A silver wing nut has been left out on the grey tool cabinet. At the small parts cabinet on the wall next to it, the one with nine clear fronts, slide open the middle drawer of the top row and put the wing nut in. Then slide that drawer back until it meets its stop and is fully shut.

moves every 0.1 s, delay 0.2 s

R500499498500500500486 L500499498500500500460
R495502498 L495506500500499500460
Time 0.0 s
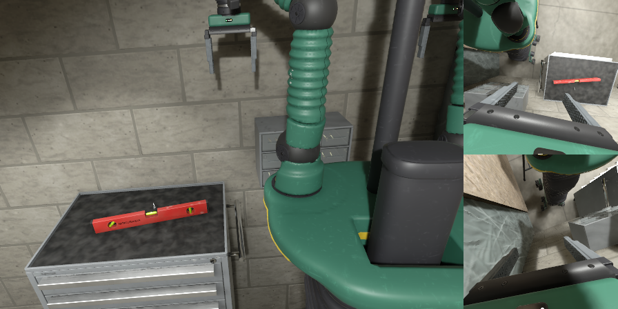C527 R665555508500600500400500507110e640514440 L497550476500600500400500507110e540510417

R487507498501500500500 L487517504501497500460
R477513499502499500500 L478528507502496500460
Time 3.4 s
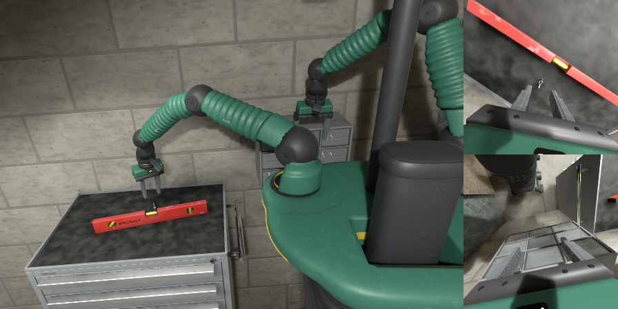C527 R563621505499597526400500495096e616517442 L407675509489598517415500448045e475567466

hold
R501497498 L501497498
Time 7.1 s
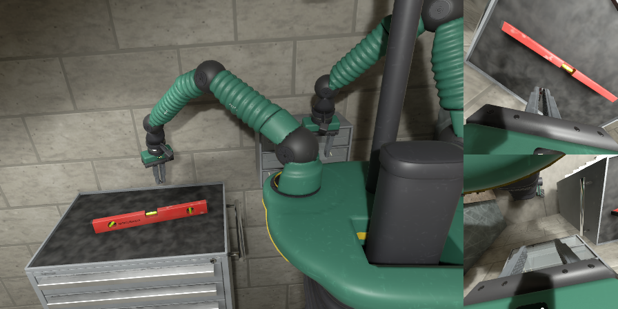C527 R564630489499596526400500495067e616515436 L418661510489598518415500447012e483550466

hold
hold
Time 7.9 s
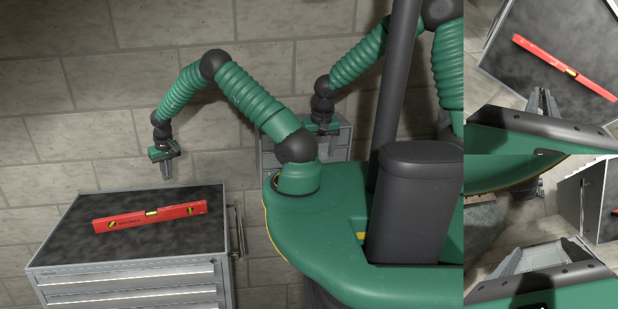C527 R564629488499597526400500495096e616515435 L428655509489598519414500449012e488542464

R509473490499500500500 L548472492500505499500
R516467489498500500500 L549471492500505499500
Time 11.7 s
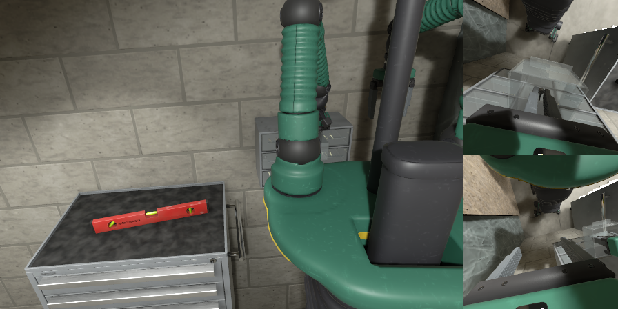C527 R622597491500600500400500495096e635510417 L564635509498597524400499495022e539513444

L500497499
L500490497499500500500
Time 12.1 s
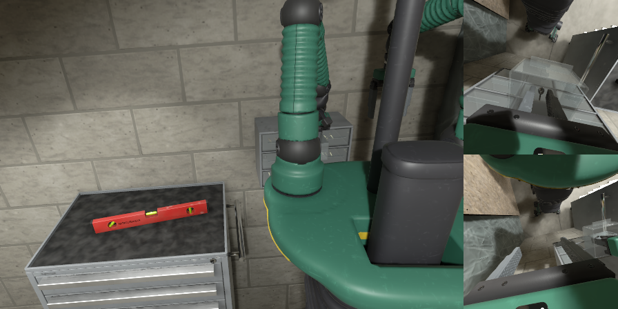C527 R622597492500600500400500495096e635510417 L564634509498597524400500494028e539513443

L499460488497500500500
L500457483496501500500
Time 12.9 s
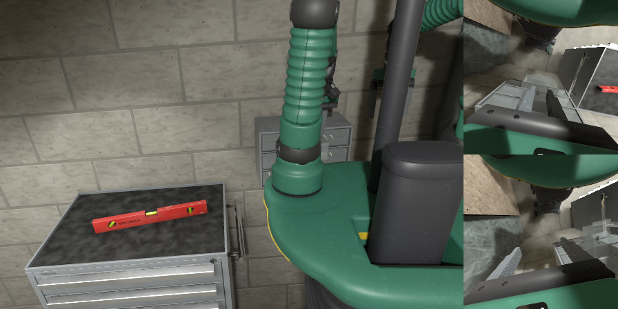C527 R622597491500600500400500495096e635510417 L564611491499599512400499495028e541510417

L499526491
L499524506
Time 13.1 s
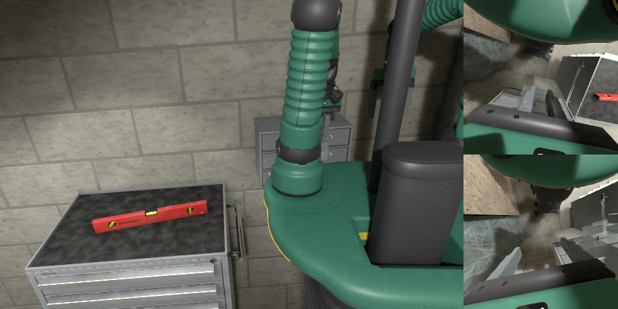C527 R622597491500600500400500495096e635510417 L565612484499600507400499495028e541510414

L499516516501500500500
L499508522504500500500
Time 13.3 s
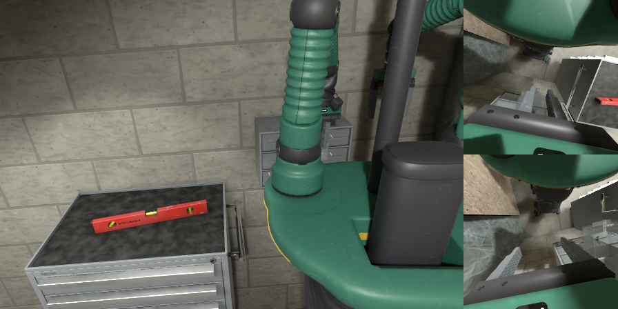C527 R622597491500600500400500495096e635510417 L565620482499600504400499495028e541510417

L499502525505500500500
L499499530507500500500
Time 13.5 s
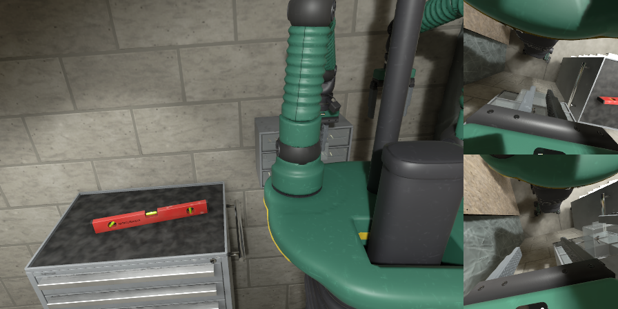C527 R622597492500600500400500495096e635510417 L564623487499600505400499495028e540510423

L499499536508500500500
L499499539509500500500
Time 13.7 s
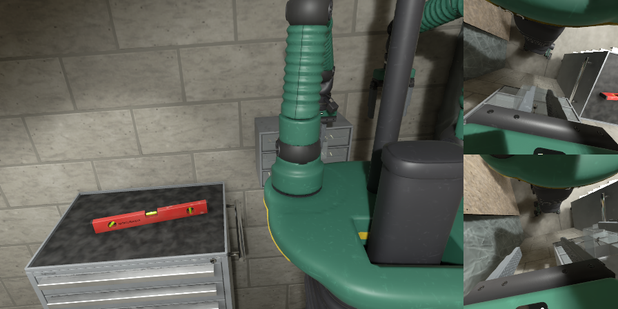C527 R622597492500600500400500495096e635510417 L564623493499600508400499495028e540510427

L499500540509500500500
L499499534508500500500
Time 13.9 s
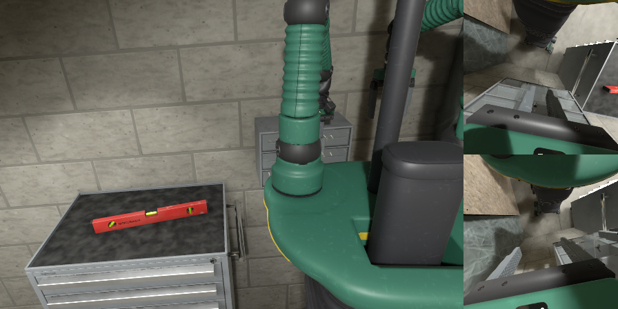C527 R622597491500600500400500495096e635510417 L564623501499599514400499495028e540510432

L499499526506500500500
L499498516
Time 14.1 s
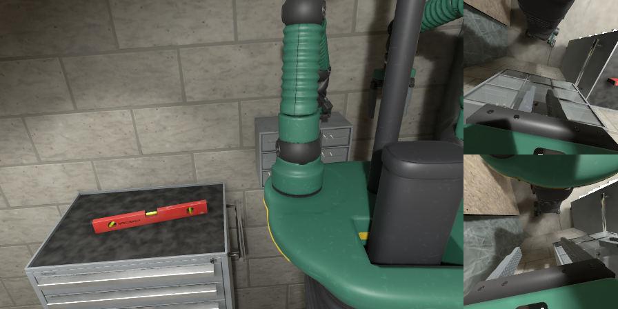C527 R622597492500600500400500495096e635510417 L563624510499598520400500495028e539511437

L499498509
L499498504
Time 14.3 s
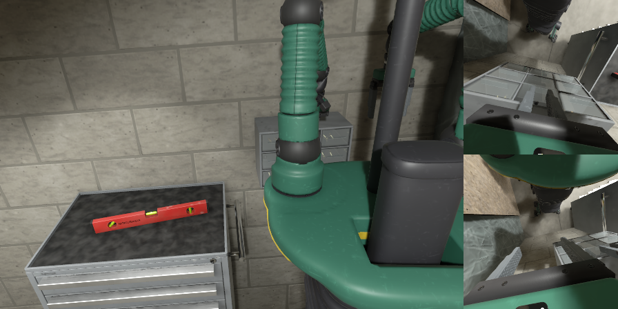C527 R622597492500600500400500495096e635510417 L563624515498597523400500495028e539512440

L500498500
L500494493500500500500
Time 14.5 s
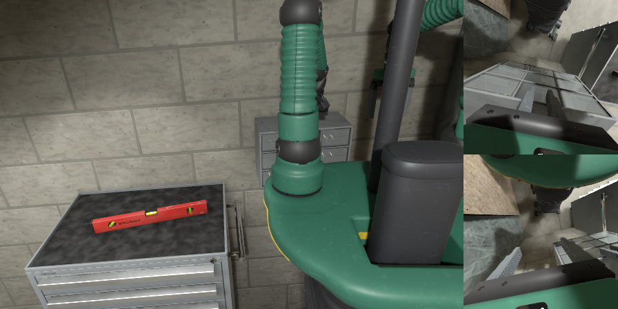C527 R622597492500600500400500495096e635510417 L563624516498597523400500495028e539512442

L500490483499500500540
L500485472497500500540
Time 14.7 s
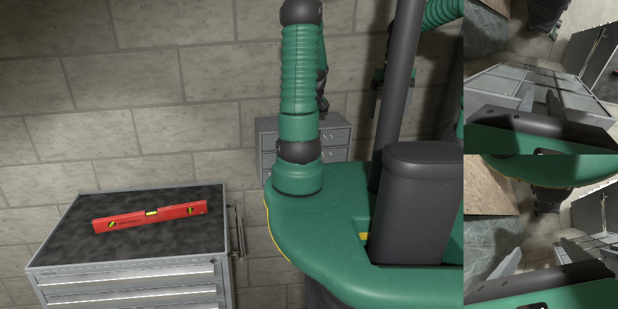C527 R622597491500600500400500495096e635510417 L563623516499597523400500495028e539512442

L501482465496500500540
L501481463496500500540
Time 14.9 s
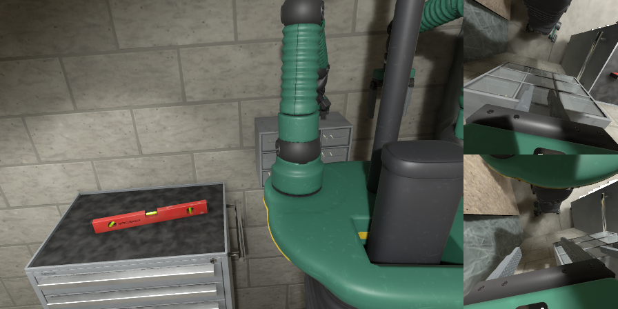C527 R622597492500600499400500495096e635510417 L563621512499598522400500495042e539511438

L501482466496500500533
L501486474496500500500
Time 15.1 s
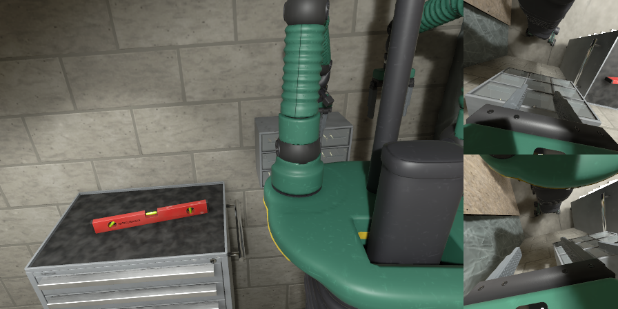C527 R622597492500600500400500495096e635510417 L564617505499598520400500495071e540510431

L500491482
L500495490498500500500
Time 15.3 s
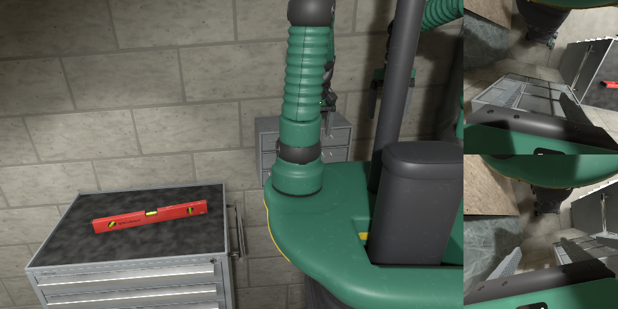C527 R622597491500600500400500495096e635510417 L564614498499598518400500495096e540510423

hold
hold
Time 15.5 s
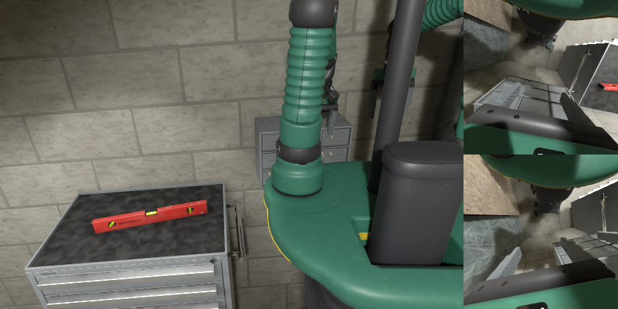C527 R622597491500600500400500495096e635510417 L564612495499599516400499495096e540510419

hold
hold
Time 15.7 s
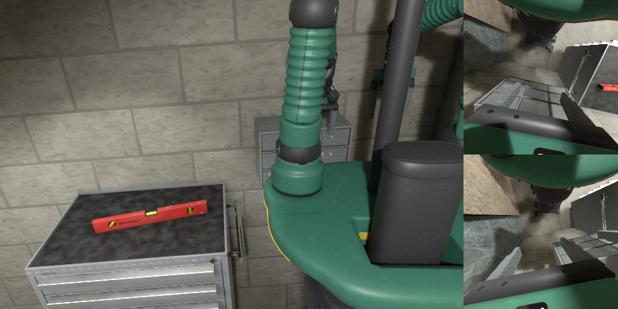C527 R622597492500600500400500495096e635510417 L564612495499599516400499495096e540510418

hold
hold
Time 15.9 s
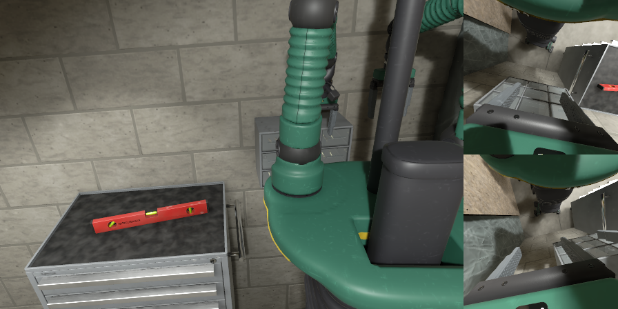C527 R622597492500600500400500495096e635510417 L564612495499599515400499495096e540510419

hold
hold
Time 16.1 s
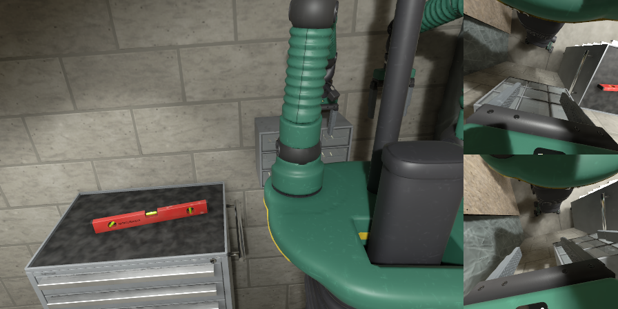C527 R622597492500600500400500495096e635510417 L564612495499599515400499495096e540510419

hold
hold
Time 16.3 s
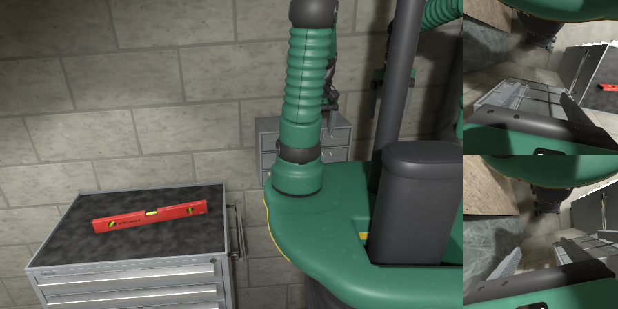C527 R622597492500600500400500495096e635510417 L564612495499599515400499495096e540510419

hold
